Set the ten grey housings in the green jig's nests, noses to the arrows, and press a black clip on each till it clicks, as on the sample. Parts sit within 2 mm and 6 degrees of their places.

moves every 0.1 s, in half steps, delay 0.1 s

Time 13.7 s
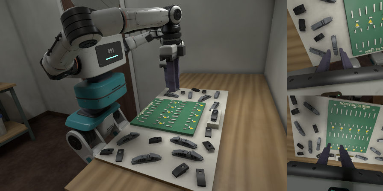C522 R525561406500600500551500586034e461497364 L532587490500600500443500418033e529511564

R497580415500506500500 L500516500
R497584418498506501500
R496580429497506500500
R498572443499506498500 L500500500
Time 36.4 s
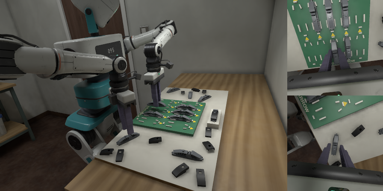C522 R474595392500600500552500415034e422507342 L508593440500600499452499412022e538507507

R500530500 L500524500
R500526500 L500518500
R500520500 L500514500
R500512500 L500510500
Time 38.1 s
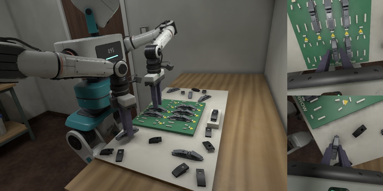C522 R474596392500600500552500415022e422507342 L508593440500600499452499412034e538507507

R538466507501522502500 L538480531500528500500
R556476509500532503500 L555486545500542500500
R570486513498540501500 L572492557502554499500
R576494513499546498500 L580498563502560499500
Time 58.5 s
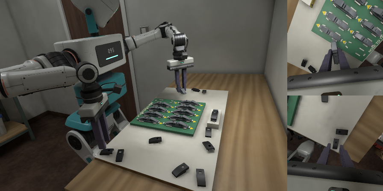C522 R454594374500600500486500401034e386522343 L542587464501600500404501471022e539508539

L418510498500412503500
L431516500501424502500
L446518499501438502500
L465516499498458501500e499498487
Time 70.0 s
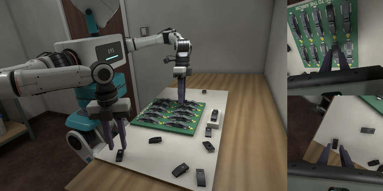C522 R467594367500600500599500490034e397520340 L538592440492598485547518586020e541518525

R500518500 L500518500
R500528500 L500522500
R500532500 L500514500
R500528500 L499506498
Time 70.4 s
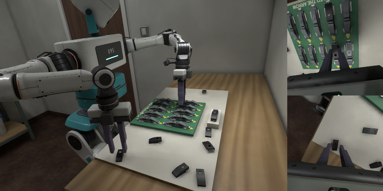C522 R467598367500600500599500490034e398521340 L538595440491598485547517587020e542520525

R498522501 L499500496
R500516500 L499500496
R500512500
R500506500500498500466 L499502498
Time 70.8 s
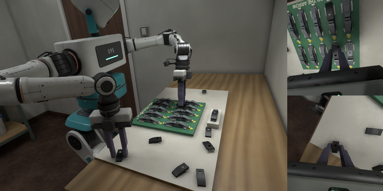C522 R467603367500600500599500490034e398522340 L538595439492598485547517587020e542520524

L500504500503500500500
R500500500500500500500 L500506500507500496500
L500508500515500492500e498484470
L500510500518502490500
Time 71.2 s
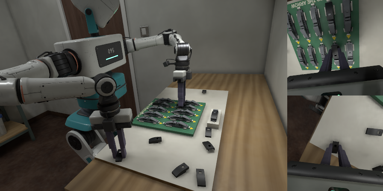C522 R467603367500600500600500490021e398522340 L538596439494599489547513587020e542519522

L500512500519500491500
L500504500515500492500
hold
hold
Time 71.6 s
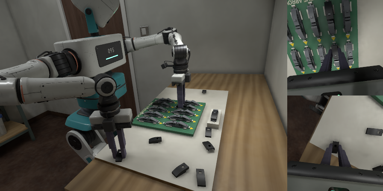C522 R467603367500600500600500490021e399522340 L538597439500600501548500588020e541517513

hold
R500496500 L500508500
R500490500 L500518500
R500478500 L501524502
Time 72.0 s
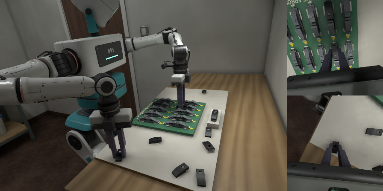C522 R467602367500600500600500490021e398522340 L538598439500600500548500588020e540517513

R502470499 L501532502
R503468500 L500532500
R502470499 L500530500
R503476497 L498518501
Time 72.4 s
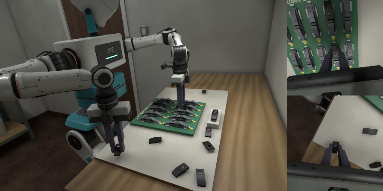C522 R467596368500600500600500490021e398521340 L538598439501600500548499588020e540517513

R502486499 L498504501500500503513
L498502501
hold
L500502500500500500500
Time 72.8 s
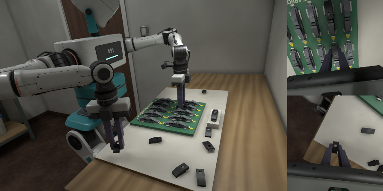C522 R467593367500600500600500490021e397520340 L538598439500600500548500588024e541517513

hold
L500500500
R501498502 L500498500
R507486505500506500500 L500490500
R515472514502514499500 L500480500
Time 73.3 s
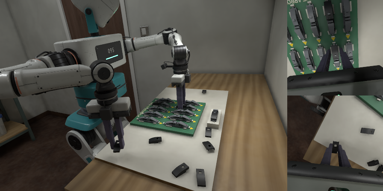C522 R467593367500600500599500490021e397520340 L538598439500600500548500588033e541517513

R531472529503526500500e540476497 L500466500e497474503
R547480544504540499500e562470498 L501458502e497472503
R558490553504550499500 L505466506500494500500
R564496558506556498500 L513478515500486500500
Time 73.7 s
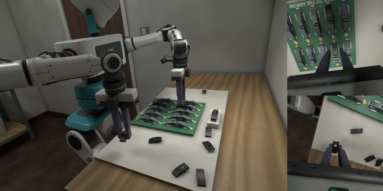C522 R475587375501600502594500466021e406516340 L539590439500600500548500588033e540513514

R567498564507558499500 L528486532500472500500
R567498564507558499500 L542490548501456502500
R566500562507560499500 L553494560501444502500
R567500561507560499500e578482525 L560498565500438500500e499496559
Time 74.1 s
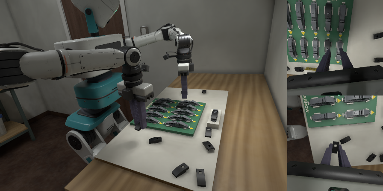C522 R490587388502600505570502429021e425512341 L546587447500600500523500597033e541512520

R567500561506558500500 L562500568500438500500e496492559
R567500561506558500500 L562500568500438500500
R567500561508558501500 L561500569500436500500
R567500561508558501500 L561502569502436499500
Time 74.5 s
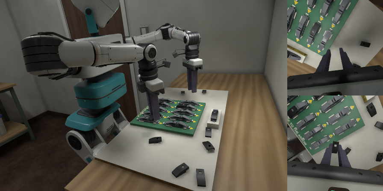C522 R505587402504600509533507406021e443508348 L559587462499600500475500597033e540511533

R566500562507560502500 L562500568502438499500
R567500564508560503500 L562502568500438500500
R567504561508558503500 L561508569500438500500e494502529
R563510556508554503500 L558514566503440500500
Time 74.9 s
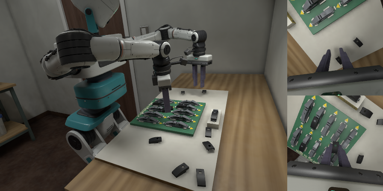C522 R519587416506599512488513402021e458508357 L573587477499600499433500574033e539513543

R554516549507546502500 L550520554502448499500
R543520540507538502500 L538526544500460500500
R528518526504526502500 L526522530500474500500
R516512515503514500500 L515516517502486499500
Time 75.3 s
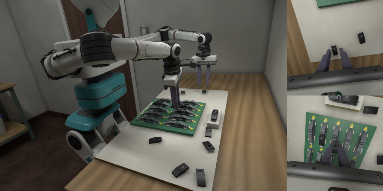C522 R530591426507599515456517412021e468510367 L583592489499600499411499545033e538515548

R507506505 L505508506502494499500
hold
R500500500
hold
R500502500 L500502500
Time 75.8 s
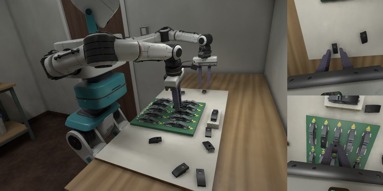C522 R532592427508598516453518413021e470511368 L584594490500600500409500541033e538516548

R500512500 L500514500
R499522498 L500526500
R500518500 L500530500
R500508500 L500530500
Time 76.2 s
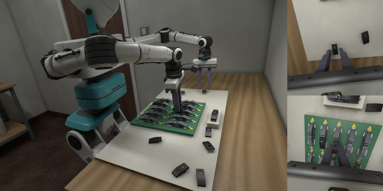C522 R532595427508598516453518413021e470513368 L584597490500600500409500542033e538517548

R501502502 L500526500
R503500503 L502520499e500500497
R503500503 L500514500
L500506500499500498467
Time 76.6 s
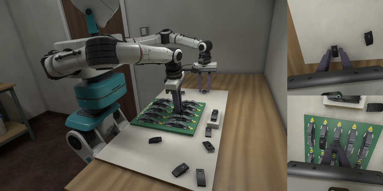C522 R532595427508598516453518413021e471513369 L584603490500600500409500542033e538519547

R500502500498500501500 L500502500
R500504500495500504500
R500506500490500506500
R500508500485500508500
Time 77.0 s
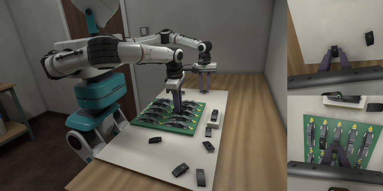C522 R532596427506599513453514413021e472513370 L584603490500600500409500542021e538519547

R500510500481500509500 L500502500
R499512498482500510500e524490543
hold
R500500500496500501500
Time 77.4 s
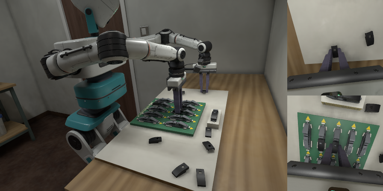C522 R532597427499600501452500412021e477511378 L584603490500600499409500542020e538519547

hold
hold
R502508499 L500496500
R502518499 L500490500
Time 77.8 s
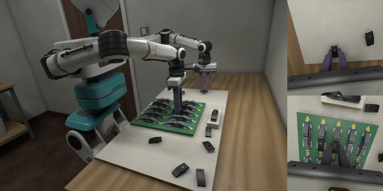C522 R532597427499600500452500412021e477511380 L584603490500600500409500542020e538519547

R500524500 L500478500
R500532500 L500472500
L502468499
L503470500501500502500
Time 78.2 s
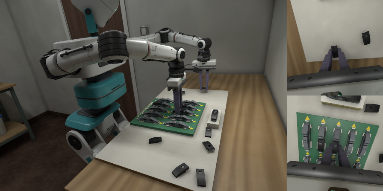C522 R532598427500600500452500412021e478511380 L584598490501600499409501542020e538517548

R499516498 L504478499
R499504498501500502513 L504486499
R499502498
hold
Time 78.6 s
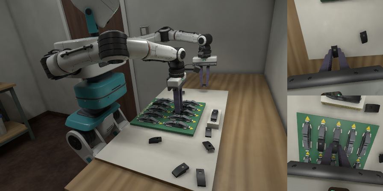C522 R532598427500600500452500412021e477511379 L584593490500600500409500542020e537516548

hold
hold
hold
R500498500 L499498498500498500500
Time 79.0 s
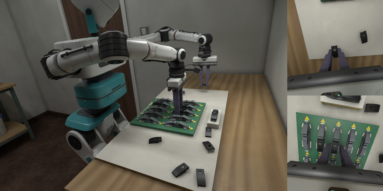C522 R532598427500600500452500412034e477511379 L584593490500600500409500542020e537516548

R500490500 L495486494500494500500
R501478502 L489474488498488501500
R500466500 L476472476497474503500
R499458498 L467480462497460503500
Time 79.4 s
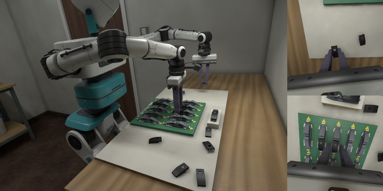C522 R532595427500600500452500412034e477510379 L582589488500600499406500534020e537514548

R493464492500496500500 L458488452495450504500e501484489
R487476482500494500500 L452494449495446507500
R473486460500490500500 L451498447495444507500
R458492441500484500500 L451500444495442507500
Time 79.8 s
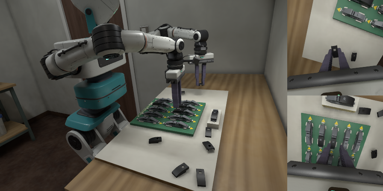C522 R530588424500600500455500411034e475506377 L573587478498600496400497497020e537512546

R448496426500480500500 L451500444495442507500
R441498418500476500500 L451500447495442510500e504492480
R440500417498476501500 L450500446495442510500e503490479
R440502417498476501500 L451500447498442510500e503492476
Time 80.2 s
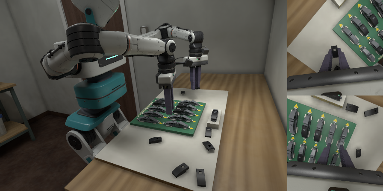C522 R518587408501600500470500404034e463505362 L562587466495599491411491455020e538511542

R440506417500478503500 L451506447496442511500e505494472
R443512420500478503500 L454510447496446511500
R450522432498480501500 L462516456498454510500
R460528445500484500500 L468518467499462508500
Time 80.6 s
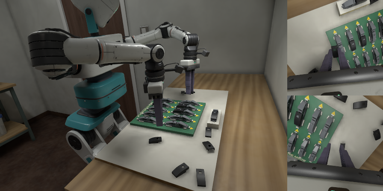C522 R505589390500600500487500401034e446507350 L552589454493599487438485423020e539509536

R474524464500490500500 L480516477498474504500
R486516481 L488514486500486503500
R493508492498498501500
hold
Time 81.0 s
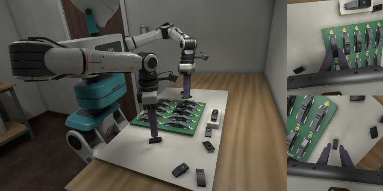C522 R500593383501600500494500400034e437510345 L547592450491599485453483414020e540510532

hold
R500500500
R500502500 L498500501499500498500
R500512500500502500500e505498503 L490504506
R500524500 L482510510
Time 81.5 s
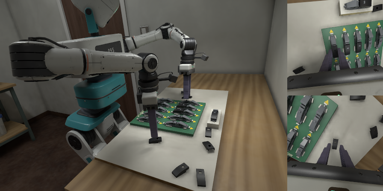C522 R500594383500600500494500400034e437510345 L547592450492598485453483414020e540510533

R501530502500502500500 L487514506
R501532502 L496516501
R500526500 L500512500
R500520500 L500506500
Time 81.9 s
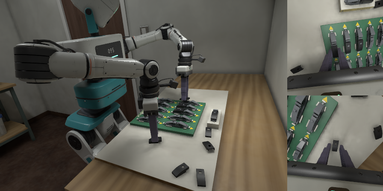C522 R500600383500600500493500400034e439512345 L545595451492598485453483414020e540511534

R500512500 L499500498
R500508500 L499500496
L499500496
L499500498
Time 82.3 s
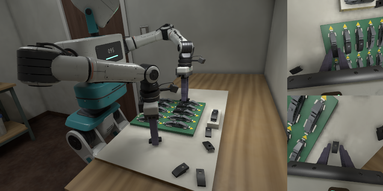C522 R500603383500600500493500400034e439514345 L545595451492598485453483414020e540511534

hold
R500500500500500500466
hold
hold
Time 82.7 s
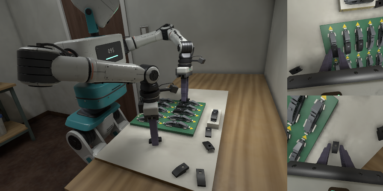C522 R500603383500600500493500400034e439514345 L545595451492598485453483414020e540511534

hold
hold
hold
L500502500
L500504500502500499500
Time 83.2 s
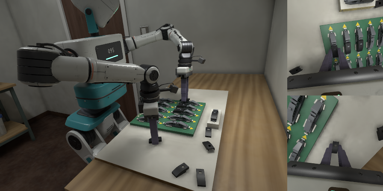C522 R500603383500600500493500400020e439514345 L545595451492598485453483414020e540511534

L500506500507500496500
L500508500513500494500
L500510500516500491500e499480456
L500512500518500490500e497480452
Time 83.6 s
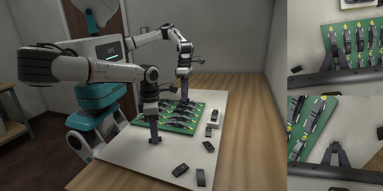C522 R500603383500600500493500400020e439514345 L545596451495599490452489413020e540510530

L500506500515500492500e498490464
L500500500507500496500
hold
hold
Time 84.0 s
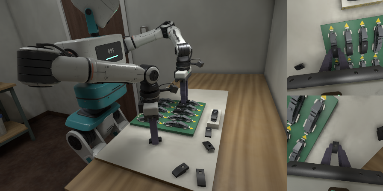C522 R500603383500600500493500400020e439514345 L545597451500600500452500412020e540508522

hold
R500494500 L500510500
R500488500 L500518500
R500480500 L501524502
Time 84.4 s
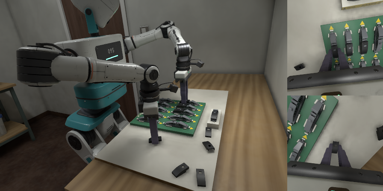C522 R500602383500600500493500400020e439514345 L545598451501600500452500412020e540508523

R502472499 L501532502
R502468499 L500532500
R503470500 L501530502
R504478499 L501518502
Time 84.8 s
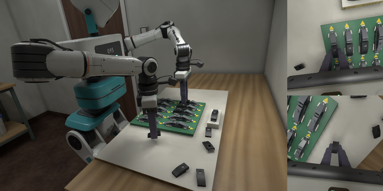C522 R500596383500600500493500400020e438511345 L545598451501600500452500412020e540508522

R503486500 L500506500498500501513
R502494499 L500502500
L500502500500500500500
hold
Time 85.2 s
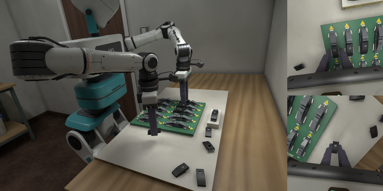C522 R500593383500600500493500400020e437510345 L545598451500600500452500412033e540508523

R500498500 L500498500
R504486505500502500500 L500490500
R508472512502504499500e505482506 L500480500
R518472524504508499500e514480509 L500466500
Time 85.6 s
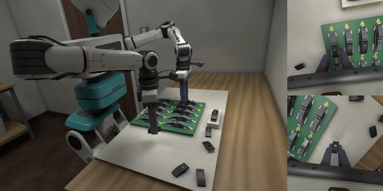C522 R501591384500600500492500400020e437509345 L545597451501600500452500412033e540508523

R528482534506514498500 L500458503500502500500
R536490543506518498500 L502466511500508500500
R538494549507518496500 L504478523500518500500
R539498551507518496500 L508486549501540502500
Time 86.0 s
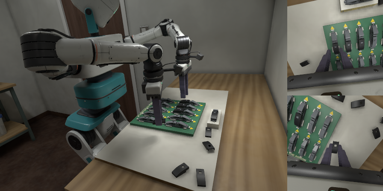C522 R507587392502600504481504402020e443507348 L545589453501600499448500415033e539505525

R539500551507518496500 L514490576501560502500e493500573
R541500552509520498500 L518494596500576500500e487506594
R539500551509520498500 L518500605500584500500e481514602
R539504551509518498500 L517506607500588500500e474520598
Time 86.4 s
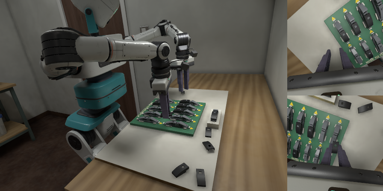C522 R516587403505599509467510406020e451507353 L548587470500600499414500449033e537505541

R537512548509518498500 L516514603503584500500
R531516542507516496500 L514522589503572500500
R526518533506512498500 L512526572502560499500
R519518521504508499500 L507522547502540499500
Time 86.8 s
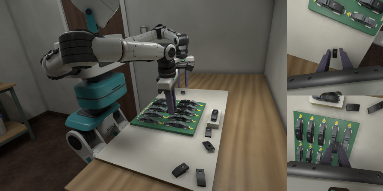C522 R523589413508599514455516412020e459509358 L552591491500600499400500505033e531511561

R509512511 L504518526501522502500
R503506503502502499500 L504510510
hold
L500500500502500499500
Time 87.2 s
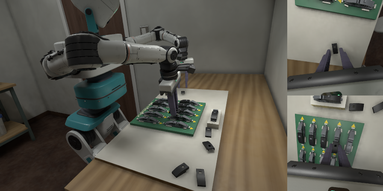C522 R525592415509598516453518414020e461510360 L553594496499600499402499520033e529514566

hold
R500502500 L500502500
R500514500 L500512500
R500524500500500503500 L500524500
